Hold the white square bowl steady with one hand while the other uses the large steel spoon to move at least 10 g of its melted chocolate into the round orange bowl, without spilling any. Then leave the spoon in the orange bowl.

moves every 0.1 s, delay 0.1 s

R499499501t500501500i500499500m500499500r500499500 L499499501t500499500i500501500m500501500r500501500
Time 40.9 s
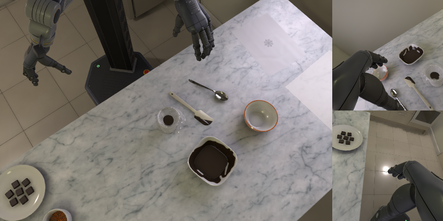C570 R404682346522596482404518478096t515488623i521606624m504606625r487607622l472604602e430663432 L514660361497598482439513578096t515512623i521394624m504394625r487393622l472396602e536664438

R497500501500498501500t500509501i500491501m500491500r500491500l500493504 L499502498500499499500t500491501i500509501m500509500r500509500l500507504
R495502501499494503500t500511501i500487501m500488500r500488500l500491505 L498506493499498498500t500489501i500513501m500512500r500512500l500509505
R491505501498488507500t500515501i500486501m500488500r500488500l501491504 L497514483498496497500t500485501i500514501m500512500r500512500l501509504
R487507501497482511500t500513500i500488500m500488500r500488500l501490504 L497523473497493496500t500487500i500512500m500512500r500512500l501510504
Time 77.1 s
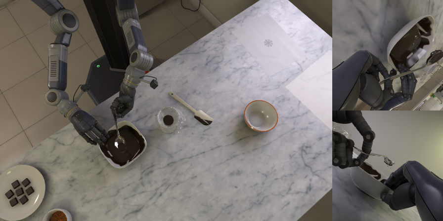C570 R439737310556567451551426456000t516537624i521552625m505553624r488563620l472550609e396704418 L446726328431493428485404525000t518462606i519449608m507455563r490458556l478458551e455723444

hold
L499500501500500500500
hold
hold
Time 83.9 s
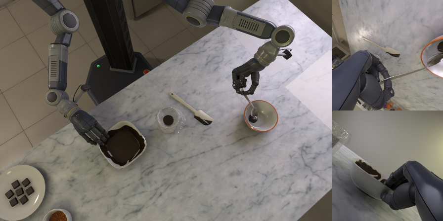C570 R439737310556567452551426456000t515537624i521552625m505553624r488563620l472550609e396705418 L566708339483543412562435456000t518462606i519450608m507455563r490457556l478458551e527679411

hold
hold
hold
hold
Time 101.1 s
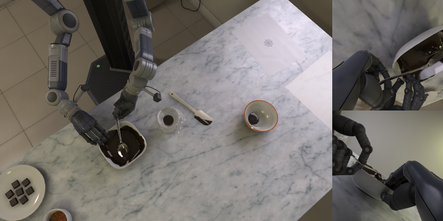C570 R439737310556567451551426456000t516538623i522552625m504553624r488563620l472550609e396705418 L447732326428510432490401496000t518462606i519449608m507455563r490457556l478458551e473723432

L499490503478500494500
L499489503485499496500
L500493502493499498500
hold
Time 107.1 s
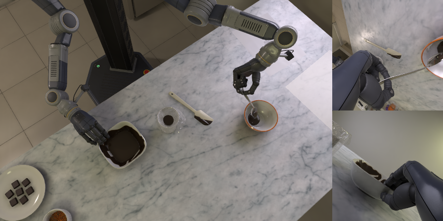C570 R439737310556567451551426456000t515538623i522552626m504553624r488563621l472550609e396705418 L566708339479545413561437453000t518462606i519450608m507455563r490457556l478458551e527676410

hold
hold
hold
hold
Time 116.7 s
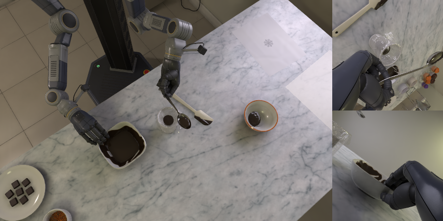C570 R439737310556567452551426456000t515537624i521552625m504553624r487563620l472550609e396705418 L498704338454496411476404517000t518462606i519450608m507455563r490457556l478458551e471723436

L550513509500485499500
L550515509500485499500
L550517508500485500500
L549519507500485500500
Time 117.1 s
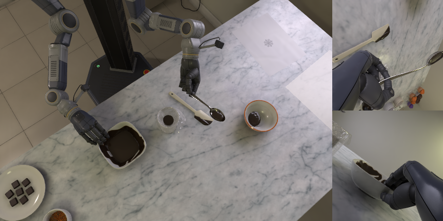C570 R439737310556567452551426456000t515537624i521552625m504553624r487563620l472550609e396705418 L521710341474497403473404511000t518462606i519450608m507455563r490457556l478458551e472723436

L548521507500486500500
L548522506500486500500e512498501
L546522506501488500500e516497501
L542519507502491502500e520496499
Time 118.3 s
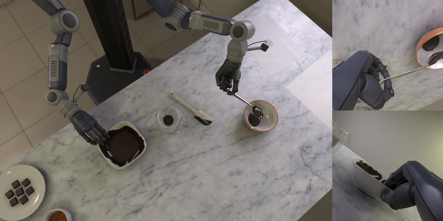C570 R439737310556567452551426456000t515537624i521552625m504553624r487563620l472550609e396705418 L560717343496528404527408472000t518462606i519450608m507455563r490457556l478458551e508708427

L513480493512501525500
L512482494511501522500
L509486496509500516500
L505490497506500511500
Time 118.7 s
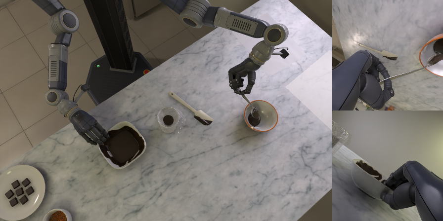C570 R439737310556567452551426456000t515537624i521552625m504553624r487563620l472550609e396704418 L565709340483542411556430456000t518462606i519450608m507455563r490457556l478458551e524686415

L502495499503500506500
L500497501
hold
hold
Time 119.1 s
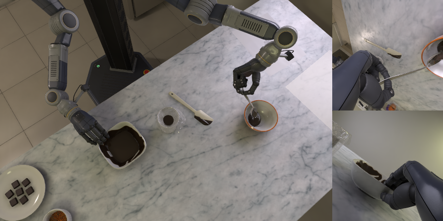C570 R439737310556567452551426456000t515537624i521552625m504553624r487563620l472550609e396704418 L566708339479545413561437453000t518462606i519450608m507455563r490457556l478458551e528676410

hold
hold
hold
hold
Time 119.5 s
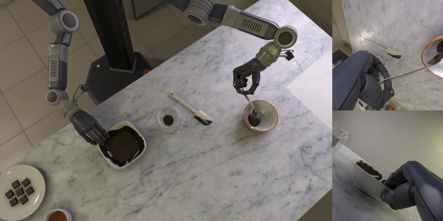C570 R439737310556567452551426456000t515537624i521552625m504553624r487563620l472550609e396704418 L566708339479545413561436453000t518462606i519450608m507455563r490457556l478458551e528676410

hold
hold
hold
hold
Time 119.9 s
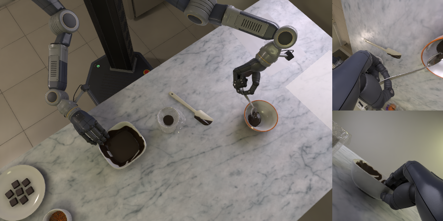C570 R439737310556567452551426456000t515537624i521552625m504553624r487563620l472550609e396704418 L566708339479545413561436453000t518462606i519450608m507455563r490457556l478458551e528676410

hold
hold
Rt501515494i499494498r500499500
hold
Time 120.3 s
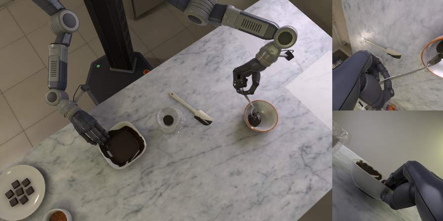C570 R439737310556567452551426456000t515537624i521552625m504553624r487563620l472550609e396704418 L566708339479545413561436453000t518462606i519450608m507455563r490457556l478458551e528676410

hold
hold
hold
hold
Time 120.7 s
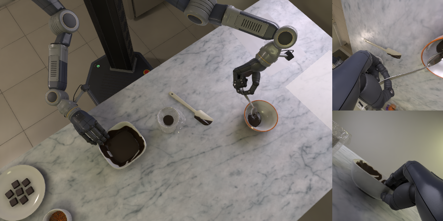C570 R439737310556567452551426456000t515538624i521552626m504553624r487563621l472550609e396704418 L566708339479545413561436453000t518462606i519450608m507455563r490457556l478458551e528676410

hold
hold
hold
hold
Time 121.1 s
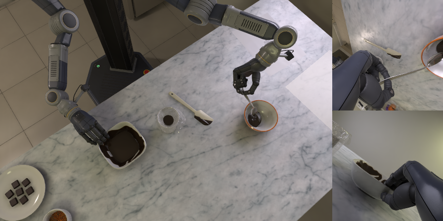C570 R439737310556567452551426456000t515538624i521552626m504553624r487563621l472550609e396704418 L566708339479545413561436453000t518462606i519450608m507455563r490457556l478458551e528676410

hold
hold
hold
hold
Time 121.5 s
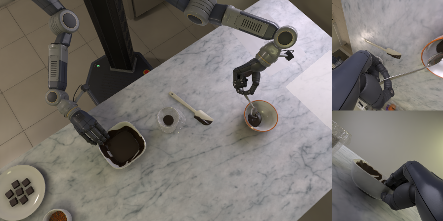C570 R439737310556567452551426456000t515538624i521552626m504553624r487563621l472550609e396704418 L566708339479545413561436453000t518462606i519450608m507455563r490457556l478458551e528676410

hold
L499503501499499497500
L498508501497499494500
L498515502495499490500
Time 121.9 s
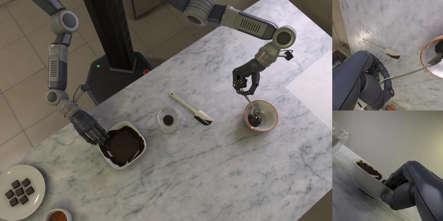C570 R439737310556567452551426456000t515538624i521552626m504553624r487563621l472550609e396704418 L566709339481544412559434454000t518462606i519450608m507455563r490457556l478458551e527677411

L498520502493499486500
L497522501492498484500
L497521501492498484500
L497519502493499486500
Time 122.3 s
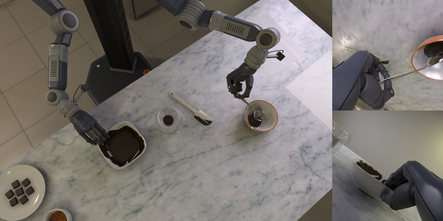C570 R439737310556567452551426456000t515538624i521552626m504553624r487563621l472550609e396704418 L566717339490539408547421461000t518462606i519450608m507455563r490457556l478458551e521692417

L496517502494499489500
L496513502496499492500e489515510
L497510502497500495500
L497508502498500497500
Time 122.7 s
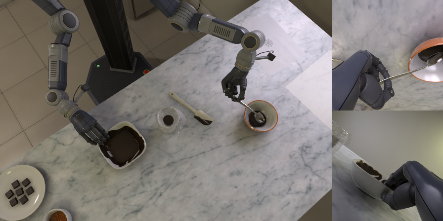C570 R439737310556567452551426456000t515538624i521552626m504553624r487563621l472550609e396705418 L565725339498531405533410470000t518462606i519450608m507455563r490457556l478458551e514702423

L497506502499500497500
L497504502
Rt501511496i500495498m501495498 L498502502t501489494i503512491
Rt500504499i500498499m500498499r500499500 Lt500496498i501505497
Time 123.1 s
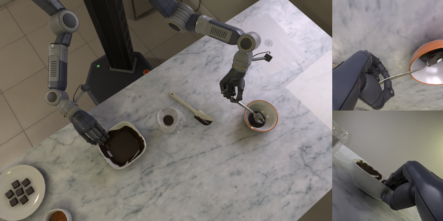C570 R439737310556567452551426456000t515538624i521552626m504553624r487563621l472550609e396705418 L564728340498530405530409471000t518462606i519450608m507455563r490457556l478458551e511704424

Rt500499500i500501500m500501500r500501500l500501500 Lt500501500i500499500
Rt500498500i500502500m500502500r500502500l500503500 Lt500502500i500498500
Rt500497500i500504500m500503500r500504500l500504500 Lt500504500i500497500
Rt500496500i500505500m500504500r500505500l500505500 Lt500504500i499496500
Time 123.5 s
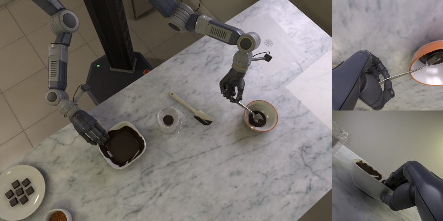C570 R439736310556567451550426456004t515535624i521554626m504555624r487564621l472552609e396705418 L564728340498530405530409471000t518464606i519448608m507455563r490457556l478458551e511705424

Rt500488500i500515500m500513501r500512501l499517500 Lt499511500i498485500m500501505r500502503l500500503
Rt500491500r500509501l500517500 Lt499510501m500501506r500503504l500501503
Rm500509501r500504501 Lt500505501m500500506r500502506l501502506
Rr500498500l501506500 L499499501t500501500m500500506
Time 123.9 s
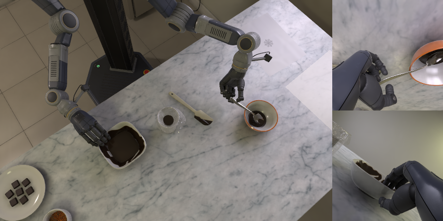C570 R439736310556567451550426455025t515526624i521566626m504565625r487575622l471566610e396705418 L564728340498530405530409471012t517473606i518435608m507456567r490459559l478459553e511705424

Rr500495500 Lm500500505l500500503
Rm500501500 Lm500501504r500500502l500500502
Rr500497500 Lr500500502
Lr500500502
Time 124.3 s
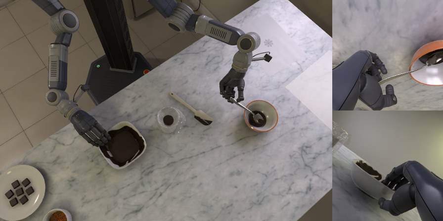C570 R439737310556567451550426455030t515524624i521569626m504569625r487571622l472572610e396705418 L564728340498530405530409471014t517474606i517432608m507457574r490460564l478460558e511705424

L499499502r500500502l500500501
R498495503 L499498505
R496491504 L499496510t500501500i500499500
R492484507 L499494517499500499500
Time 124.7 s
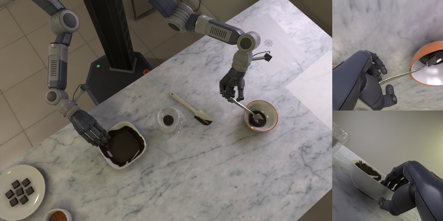C570 R438735310556567451550426455030t515524624i521569626m504569625r487570622l472572610e396705419 L564728341498530405530409471014t517474606i517432608m507457574r490460566l478460559e511705425

R486477509t500499501i500501500m500501500r500501500l500501500 L498491522500501499500t500502500i500498500
R477471513499502500500e501507516 L497486522501503497500t500502500l501501500
R467469515499506499500t500499500e500509521 L495482520502505494500t500502500i500498500
R458471517499510498500e496513527 L492478517504507491500
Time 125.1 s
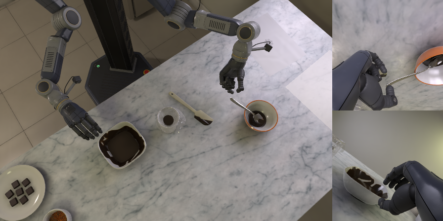C570 R431725314555567449549426455032t515524625i521570626m504570625r487571622l472573610e397707424 L564723349497531405526408470017t517476606i517430608m507457574r490460566l479461559e510706428

R451475518498513498500e491515530 L490475514505510489500t500502500i500498500
R447478517497516498500e488515530 L486475507506512486500
R445481516497517498500e486513529 L483477501507514484500
R444484515498517498500e484512527 L480478496508516482500
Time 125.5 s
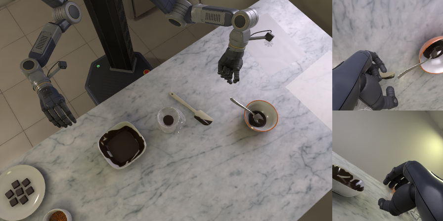C570 R409714322544564437537423448032t515523624i521570626m504570625r487571622l472573610e393714437 L559714354489539409503408460020t517478606i517428608m507457574r490460566l479461559e511706431

R444485514498516498500e483510523 L478479493508517480500
R443486514498513498500e483508516 L477481492508516481500
R442487514498509499500e483507508 L478482492507515483500
R444489513499505500500e483506499 L483486494505511487500
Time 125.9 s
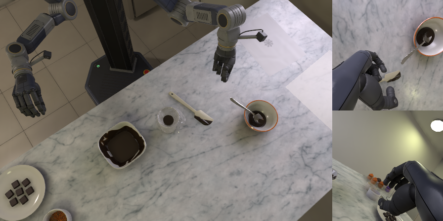C570 R385708328531561427523420444032t515523624i521570626m504570625r487571622l472573610e386718447 L549706351481554418467418454020t517478606i517428608m507457574r490460566l479461559e514703431

R448491512e485505492 L489491497503507491500
R460493509 L495495499502504496500
R474495506
R488498504
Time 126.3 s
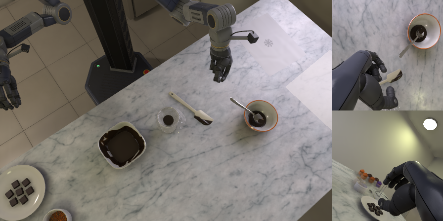C570 R366704332529560426522420444032t515523624i521570626m504570625r487571622l472573610e380721445 L545703350480560422453425454020t517478606i517428608m507457574r490460566l479461559e515702430

R496499502
L499499502
hold
hold
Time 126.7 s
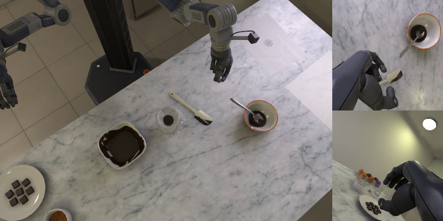C570 R363704333529560426522420444032t515523624i521570626m504570625r487571622l472573610e379721444 L546703350479560423453424454020t517478606i517428608m507457574r490460566l479461559e515701430

hold
R499500501
R499501501
hold
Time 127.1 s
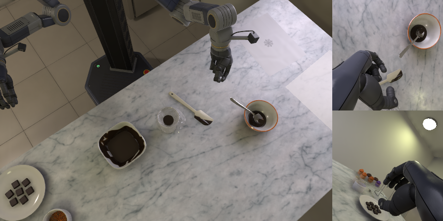C570 R363704333529560426522420444032t515523624i521570626m504570625r487571622l472573610e379721444 L545703350480560422453424454020t517478606i517428608m507457574r490460566l479461559e515701430

R499500501
hold
hold
Lt500500501i499499502m500500501
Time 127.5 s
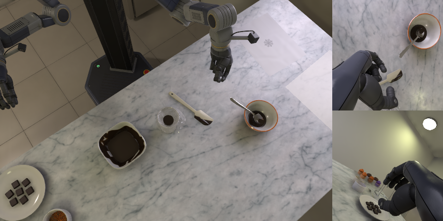C570 R363704333529560426522420444032t515523624i521570626m504570625r487571622l472573610e379721444 L546703350480560422454424454020t517478606i517428608m507457574r490460566l479461559e515701430

Lt500505509i499492510m499499512r500501505l500500501
Lt502517516i501480516m498489532r499499525l501502514
Lt500528515i503473513m498460546r497474550l499490538
Lt500528508i504479506m498441537r498440549l494458546
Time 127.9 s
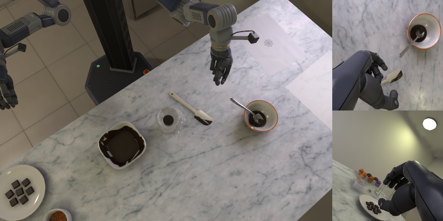C570 R363704333529560426522420444032t515523624i521570626m504570625r487571622l472573610e379721444 L546703350480560422453424454041t518489619i517413622m505453598r489462583l480464568e515701430

Lt498517502i504490501m500457519r499441529l491438528
Lt497507499i502495499m500476502r500459505l494449506
Lt498502499m500489499r500483498l499473494
Ll501490496
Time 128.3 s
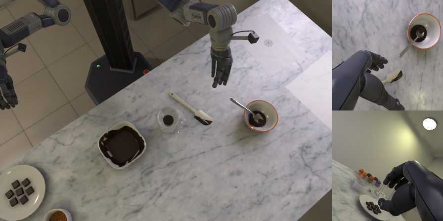C570 R363704333529560426522420444032t515523624i521570626m504570625r487571622l472573610e379721444 L546703350480560422453424454096t516511623i521396625m504401626r488401623l471406607e515701430

Ll500495497
Lt500495501i500503501m500503500r500502499l500503501
L497499498500501497500t500485501i500511501m500512500r500510500l500507504
L494498494500504494500t500483501i500512501m500512500r500511500
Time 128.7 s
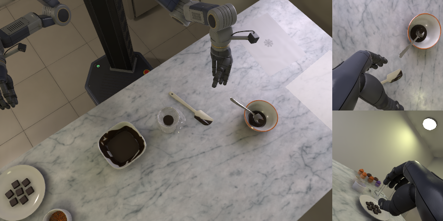C570 R363704333529560426522420444032t515523624i521570626m504570625r487571622l472573610e379721444 L546703350480560423453425454096t515509624i521397625m504396625r488396622l472399604e515701430

L488497487501508488500t500487500i500510499m500512500r500512500l500505503
L483496481501511482500t500487500i500509499m500512500r500511500l500507503e501499497
L477495477501513478500t500486500i500511500m500512500r500511500l500510503e501499497
L472495475502515474500t500486500i500513500m500512500r500512500l500512502e500499495
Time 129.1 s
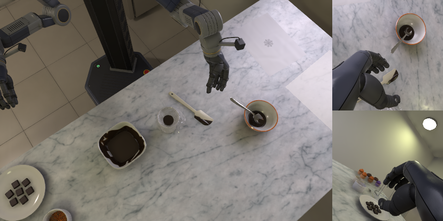C570 R363704333529560426522420444032t515523624i521570626m504570625r487571622l472573610e379721444 L540702343483565426433437461062t515490624i521412625m504413625r488411622l472408608e515702429

L468496474502517472500t500489500i500512500m500512500r500512500l500512500
L466497476502518472500t500498500i500511500m500511500r500512500l500510499
L464497479502517473500t500499500i500505500m500505500r500505500l500508499
L464498481502517473500t500502500i500501500m500501500r500505500l500505500e501498495
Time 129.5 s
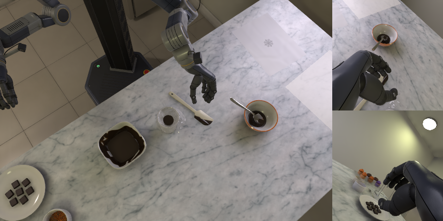C570 R363704333529560426522420444032t515523624i521570626m504570625r487571622l472573610e379721444 L526701332493572431406473481036t515479624i521427625m504427625r488426622l472423609e515702426

L463499482501517473500t500494499i500502499m500501499e503496495
L462500484501517472500t499500500i500502500m500502500r500502500e503495494
L460500485502518472500t500495499i500503500m500502500r500501500e504494491
L460501486502518473500t501485496i500508498m500505499e505493489
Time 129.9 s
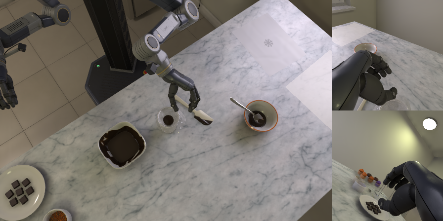C570 R363704333529560426522420444032t515523624i521570626m504570625r487571622l472573610e379721444 L513701325505574432400509503032t515476624i521429625m504429625r488429622l472427609e516700424

L460502488502517473500t500499500i500501500m500501500e505491487
L461502489502517473500t500504502i500498501e505489484
L460503489502517473500m500498501e505488482
L460504490502517472500t500504501e504487480
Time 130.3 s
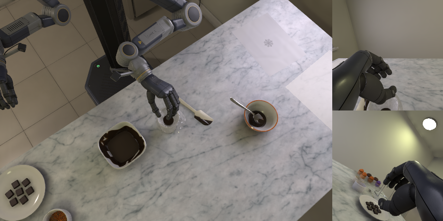C570 R363704333529560426522420444032t515523624i521570626m504570625r487571622l472573610e379721444 L494702319519570431421552532029t515474624i521431625m504431625r488429622l472427609e518696418

L459505491502517473500e502486477
L458506492503516475500e499488474
L454506492504512479500e488495467
L451508491506506484500e473503460
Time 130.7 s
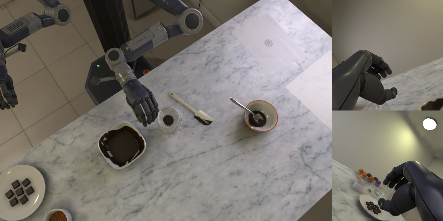C570 R363704333529560426522420444032t515523624i521570626m504570625r487571622l472573610e379721444 L476705315528563428457576549031t515477625i521430626m504430625r488429622l472427609e518691408

L448509489508497492500e454517460
L447511489509490500500e435532468
L448515491510486505500e427529472
L452520493511484507500
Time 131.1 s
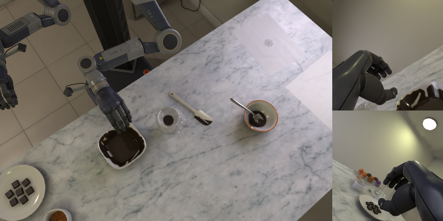C570 R363704333529560426522420444032t515523624i521570626m504570625r487571622l472573610e379721444 L454710311538569439459572556032t515477625i521430626m504430625r488429622l472427609e498698392

L455523494511483508500
L461526494510483509500
L468527495509484508500
L479522498506488506500
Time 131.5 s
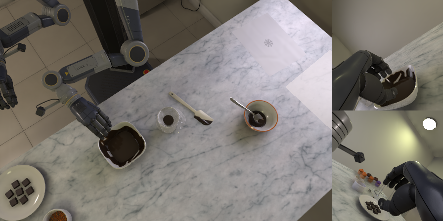C570 R363704333529560426522420444032t515523624i521570626m504570625r487571622l472573610e379721444 L438720309543581459440559554032t515477625i521430626m504430625r488429622l472427609e469700381

L489514500504493504500
L497506500
hold
hold
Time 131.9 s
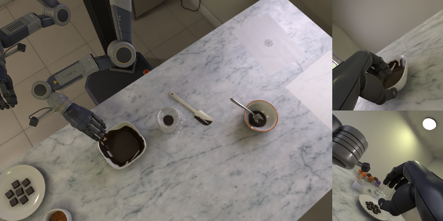C570 R363704333529560426522420444032t515523624i521570626m504570625r487571622l472573610e379721444 L432727308542586471430551549032t515477625i521430626m504430625r488429622l472427609e457698379

hold
L500500501
hold
L501500500
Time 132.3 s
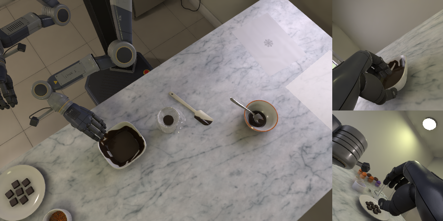C570 R363704333529560426522420444032t515523624i521570626m504570625r487571622l472573610e379721444 L432727308542586470430551550032t515477625i521430626m504430625r488429622l472427609e457698379

L502500500
hold
hold
hold
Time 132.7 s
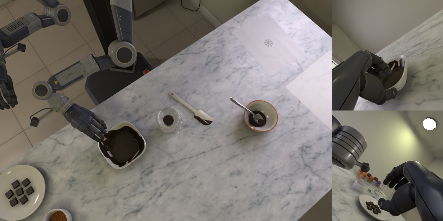C570 R363704333529560426522420444032t515523624i521570626m504570625r487571622l472573610e379721444 L432727308542586470430551550032t515477625i521430626m504430625r488429622l472427609e458698379

L502503501
L504507500t500499500i500501500m500501500r500501500l500501500
L506511499
L506513498r500502500l500502500
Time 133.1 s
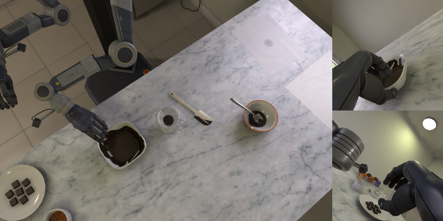C570 R363704333529560426522420444032t515523624i521570626m504570625r487571622l472573610e379721444 L433729308542586470430551550031t515477625i521430626m504430625r488429622l472427609e458698380

L506513498t500494499i500503499m500501500
L506511499t500499500i500501500r500502500l500502500
L504508500t500495499i500503500m500501500
L503506500t500498500m500503500r500504500l500503500
